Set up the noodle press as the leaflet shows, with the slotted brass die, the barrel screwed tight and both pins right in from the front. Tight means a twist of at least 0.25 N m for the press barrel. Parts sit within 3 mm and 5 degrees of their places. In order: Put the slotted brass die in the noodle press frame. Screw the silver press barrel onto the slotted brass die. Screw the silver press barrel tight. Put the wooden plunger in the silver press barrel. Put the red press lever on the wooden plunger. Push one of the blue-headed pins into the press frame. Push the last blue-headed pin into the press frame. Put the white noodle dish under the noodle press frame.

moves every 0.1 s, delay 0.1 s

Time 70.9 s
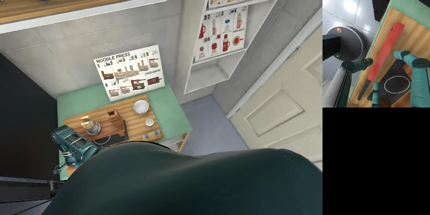C561 R401706277500600500473500596083t500482653i548528652m434538653e452631263

R500501500m495503499
R500507502
R500514503
R500517502
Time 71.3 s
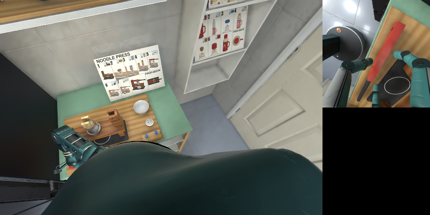C561 R401709278500600500473500596087t500482653i548528652m429541652e450630264

R500516500
R500514500
R500511500
R500506500
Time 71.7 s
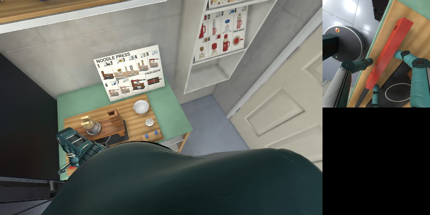C561 R401715278500600500473500596088t500482653i548528652m428541652e447626266

hold
hold
Rt500511499i494496500m503498500
Rt500517494
Rt500518493m503498500
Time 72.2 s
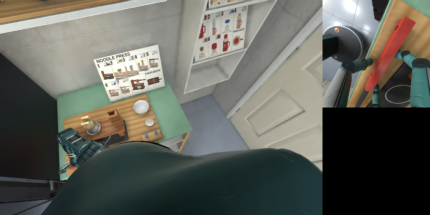C561 R401715278500600500473500596080t500488652i545526652m430540653e447626266

Rt500513493m504498500
Rt500513493i498499500m504498500
Rt500515492i496498500m504497500
Ri494496500m505497500
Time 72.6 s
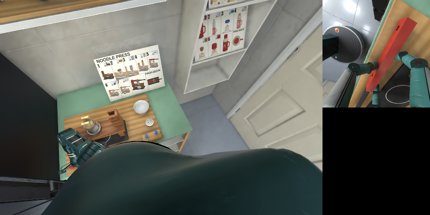C561 R401715278500600500473500596070t500499648i544525652m433539652e447626266

Ri491495500m507496501
Ri489494499m509495501
Rt500514492i487493499m511494502
hold
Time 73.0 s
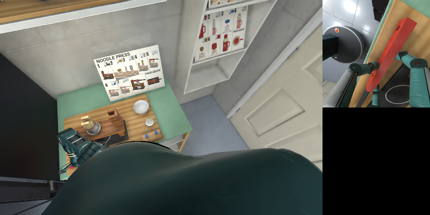C561 R401715278500600500473500596068t500499649i544525653m435538652e447626266

hold
R500490500
R500479500
R501475499
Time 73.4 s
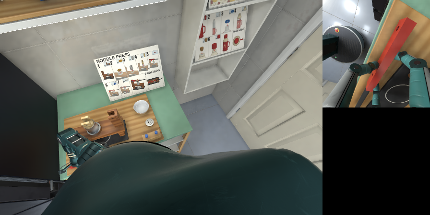C561 R401713278500600500473500596066t500498650i543525653m437536652e450629265

R502476499500500500500
R501485499
hold
hold
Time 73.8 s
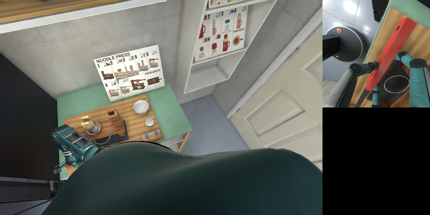C561 R401705278499600500473500596066t500498650i543525653m437536652e452631263

hold
hold
hold
R499498496503497501500
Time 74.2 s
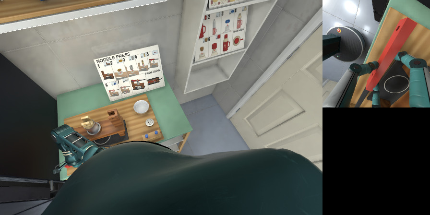C561 R401705278499600500473500596066t500498650i543525653m437536652e453631263

R496498491505494502500
R493499484508491504500
R492500481511488505500
R493500478511486506500
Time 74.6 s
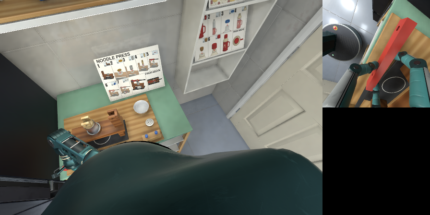C561 R399705273495600508464491593066t500498650i543525653m437536652e455635256

R494500477511485507500
R498500477510484507500
R500499476509483506500
R503498475507483506500
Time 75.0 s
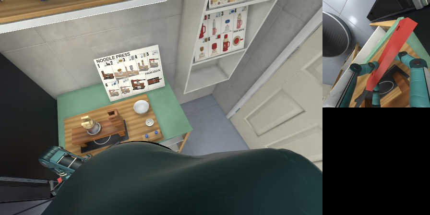C561 R397705264482596520446473580066t500498650i543525653m437536652e462640248

R505498474506482506500
R508498473504482506500
R509497473503481505500
R509497474503481504500
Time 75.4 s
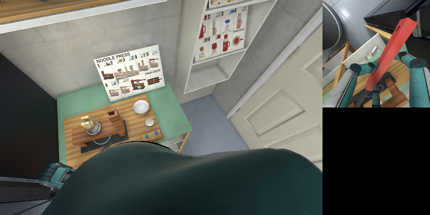C561 R399704253468592520430462561066t500498650i543525653m438536652e472644242

R508498475503481504500
R507498475502481504500
R506498477502481504500
R504497479501481504500
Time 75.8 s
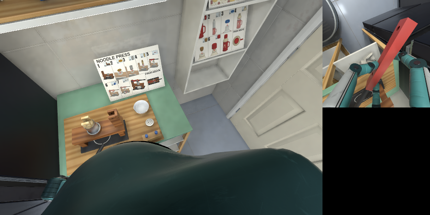C561 R401704242457589513419456538066t500498650i543525653m438536653e479646239

R502497481501481503500
R502498484501480503500
R501498488501480502500
R502498492501481502500
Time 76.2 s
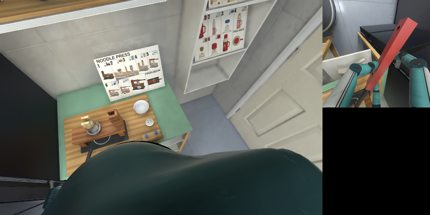C561 R402703234451587501413451512066t500498650i543525653m438536653e481646238

R502497496501481502500
R504497500500480502500
R505497505500480502500
R506497511501481501500
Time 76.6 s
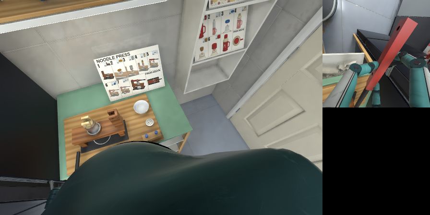C561 R403702233451586486415449487066t500498650i543525653m438536653e483646239

R506497515502481500500
R507497520502481500500
R508496525502481500500
R509496529503480499500
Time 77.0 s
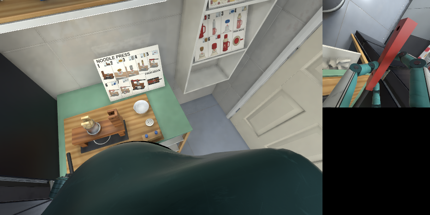C561 R406701240456586474422449463066t500498650i543525653m438536653e483646240

R510495532503480498500
R511493534504481497500
R512491536505482497500
R513487537507482497500
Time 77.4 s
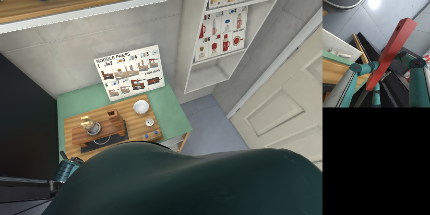C561 R411699253468589467434454440066t500498650i543525653m438536653e480646243

R514484537508482497500
R515481535508482496500
R515478534509482496500
R514473534510483497500
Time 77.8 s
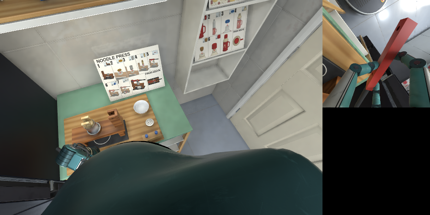C561 R417692269481593469451464421066t500498650i543525653m438536653e478645247

R514470533511483497500
R512466531511483498500
R510462531511484498500
R507458530511485499500
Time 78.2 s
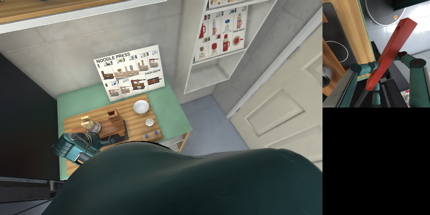C561 R423680283491598481472479406066t500498650i543525653m438536653e476644249

R504455530510485500500
R499455530509486500500
R496456530507487501500
R492458533505487501500
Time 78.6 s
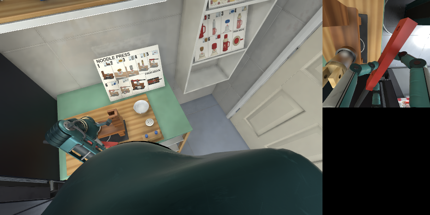C561 R424661296495600493492493401066t500498650i543525653m438536653e469641256

R489464536504486502500
R486478542502486502500
R485492544500487503500
R488501536499490503500
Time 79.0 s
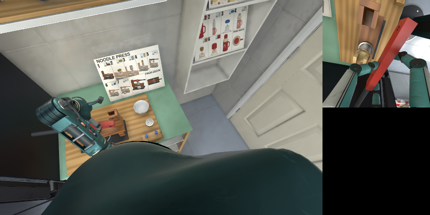C561 R419649313494600496512497401066t500498650i543525653m438536653e462635268

R492505525499493502500
R496505512
hold
R500499498501500501500
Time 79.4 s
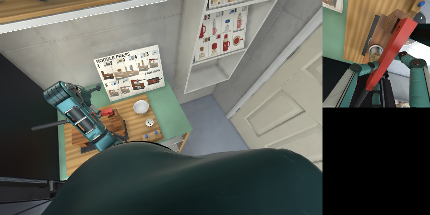C561 R415651322493600494521496402066t500498650i543525653m438536653e461633271

hold
hold
R500501501498499502500
R500502501497499502500
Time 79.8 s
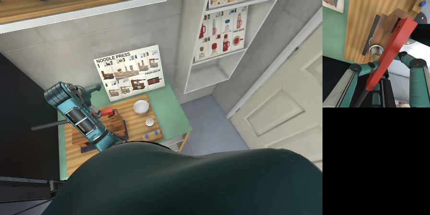C561 R415651321492600495521497402066t500498650i543525653m438536653e462633271

R500504501
R500506500
R500507499
R500507499
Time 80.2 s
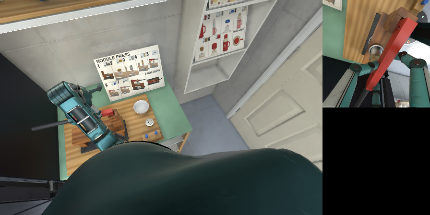C561 R415654322491599492522495403066t500498650i543525653m438536653e463634271

R500507500
R501507500
hold
hold
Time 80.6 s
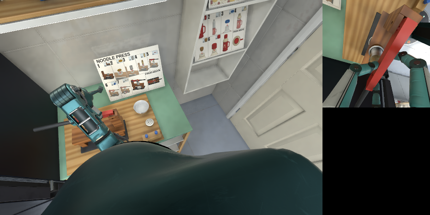C561 R415656322490599493522495403065t500498650i543525653m438536652e463634271

hold
R500501500
R500498501
R500497501
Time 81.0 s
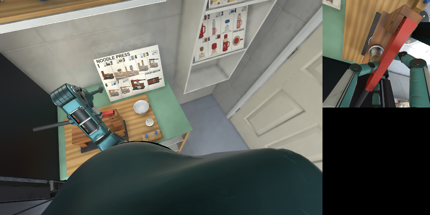C561 R415655322490599492522494403065t500498650i543525653m438536652e463634271

R500496500
R501498499
R501502499
R501504500
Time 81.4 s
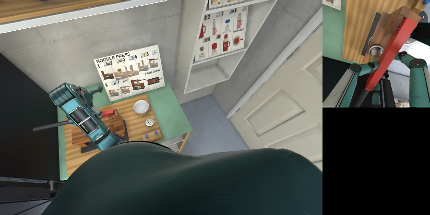C561 R415655322491599492522495403065t500498650i543525653m438536653e463634270

R500504500
hold
R500500500500500500500
hold
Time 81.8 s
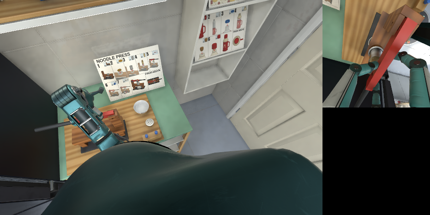C561 R415657322491599492522495403065t500498650i543525653m438536653e464635270

hold
R500503499501500498500
R500509499502500496500
R499512499503500495500
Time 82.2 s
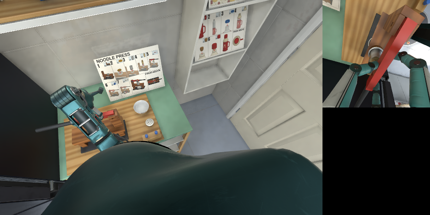C561 R415659322494600494522496403065t500498650i543525653m438536653e463635269

R499512499503500495500
R501508500
R503504500500500499500
hold
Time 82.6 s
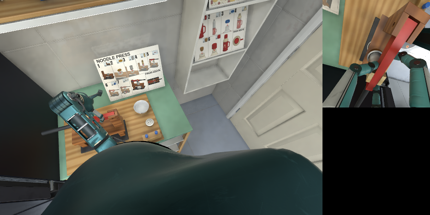C561 R416663322499600497522497402065t500498650i543525653m438536653e464635268

hold
hold
hold
Rt500491499i509505499m499501501
Rt500492499i513508499m501500502
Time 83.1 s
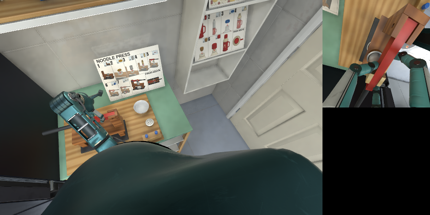C561 R416663322499600497522497402067t500497650i544525653m438536653e464635268

Rt500492499i515509499m502499503
R501501500t500490501i507504499m501499502
Rt500495502i497498500m497502500
R500501500500500499500t500499502i493496501m492505498
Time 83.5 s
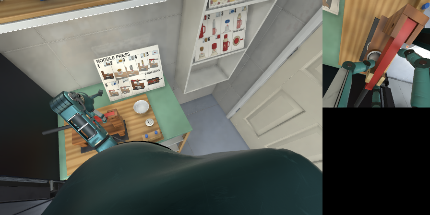C561 R416663322499600497522497402083t500485650i555532652m438536655e463636268

Ri493496501m491505497
Rt500500501m493504498
Rt500497501i498499500
hold
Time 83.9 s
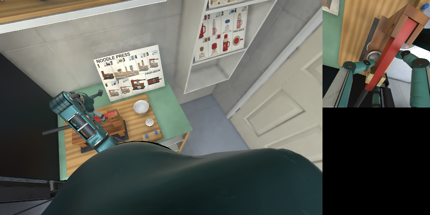C561 R416663322500600497522497402086t500485652i549528653m429541653e463635268

Rt500497501
hold
R500498500
R500489500
R500479501
R501475501
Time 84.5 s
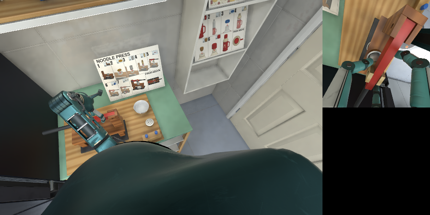C561 R416660322500600497522497402087t500483652i549528653m429541652e462634269

R501477500
R500486500
R500495500
hold
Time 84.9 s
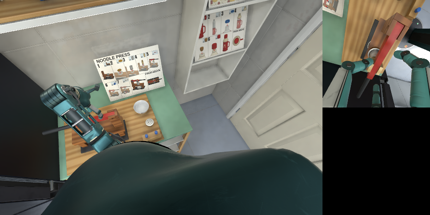C561 R416652322499600497522497402087t500483652i549528653m429541652e460632271

hold
R506500497503502502500t500495500i498499499m502499500
R512500493506504503500i494496499m507496500
R521500487510506505500i490494500m510494500
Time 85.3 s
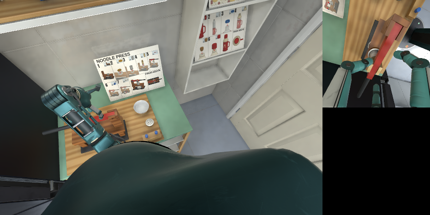C561 R418652321497600501519501402086t500479652i546527652m431540653e463635268

R528499484513508507500i489494500m510494500
R533501482514509507500i490494500m510494500
R534502482515510507500i490494500m510494500
R536506483515511506500i490494500m510494500
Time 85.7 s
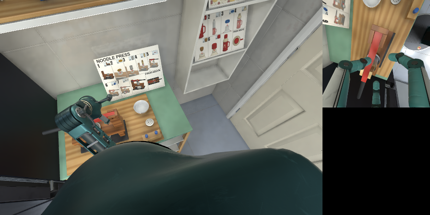C561 R431652315488597522505523403067t500478652i534520652m445532653e477644254

R537509485514511505500i490494500m510494500
R538516488514512503500i490494500m510494500
R538522492514513502500i496497500m510494500
R536529494514513499500i495497500m510494500
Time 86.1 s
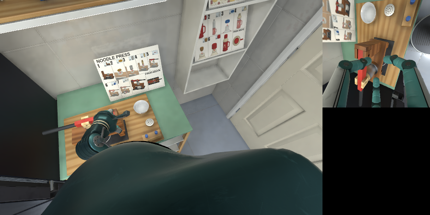C561 R447658310488589544486542410049t500478652i523513653m457525653e498647237

R532533496513514496500i496498500m510494500
R528535497512514494500m511494500
R524535498512513493500m511494500
R521534498513512492500m511494500
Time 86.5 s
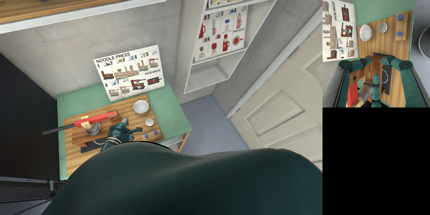C561 R460672309505580560474559424037t500478652i519511653m469518653e511646231

R519533497513511491500m511494500
R518531496513510490500t500503499i497498498m503498498
R517529495514510490500t500508497i490494495m507496496
R515527495515508490500t500499500i501500500m503498500
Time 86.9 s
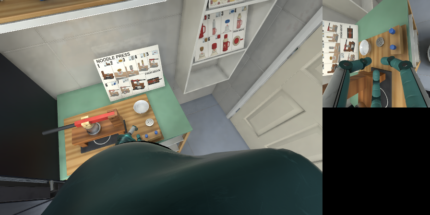C561 R468685308525564573473577442025t500481651i516509651m478513651e509646234

R515525496515506490500t500501500i498499500m505497500
R516523497514504490500t500504499i495497498m508495498
R515520498514503491500t500497501i504502502m500500501
R512514498511501493500
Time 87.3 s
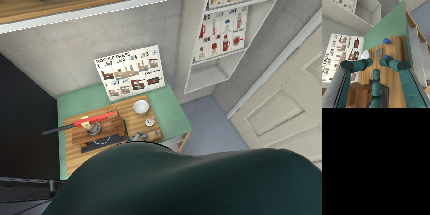C561 R475694307537542583482591463017t500483651i513507650m484509650e502647237

R508508499507500495500
R505504500503500497500
hold
hold
